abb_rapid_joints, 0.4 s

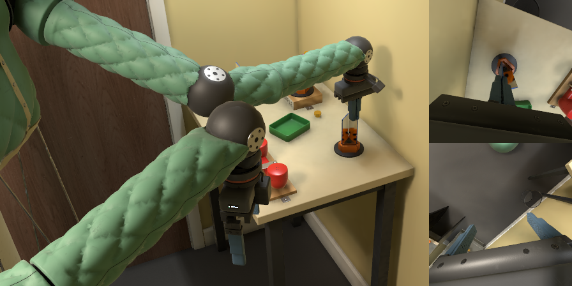R joints 72 48 -72 110 -100 98 -121, 743 -219 386, 0 0 -100, 0 100 0, 110. L joints 66 -10 84 65 -67 -81 72, 887 565 118, 0 0 -100, -80 -60 0, 2. Torso joints 911. Base. Camera 937 -899 1072, -26 78 -57, 96 24 -11
T_ROB_R: MoveAbsJ [72.4,48.2,-71.6,109.8,-99.8,98.3,-121.1], vmax, fine, tool0;
T_ROB_R: g_MoveTo 110.0;
T_ROB_L: MoveAbsJ [65.9,-10.1,83.9,64.6,-67.2,-80.9,72.0], vmax, fine, tool0;
T_ROB_L: g_MoveTo 1.7;
Set_torso [911.0];
Set_base [0.0,0.0,0.0];

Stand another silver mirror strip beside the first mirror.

T_ROB_L: MoveAbsJ [65.4,-9.9,84.0,63.8,-66.9,-80.3,72.4], vmax, fine, tool0;
T_ROB_L: g_MoveTo 0.0;
